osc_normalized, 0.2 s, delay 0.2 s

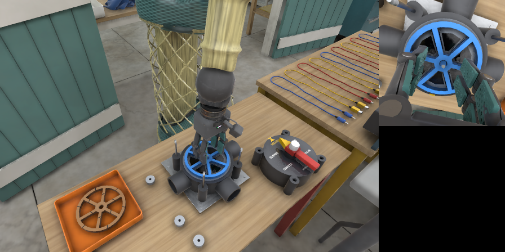R 524 -610 118, 1 -1 -100, -26 -97 1, 53. Camera 749 -975 645, -45 55 -71, 77 63 0

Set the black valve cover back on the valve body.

[0.188, 0.187, 0.101, 0.000, -0.005, 0.002, -0.05]
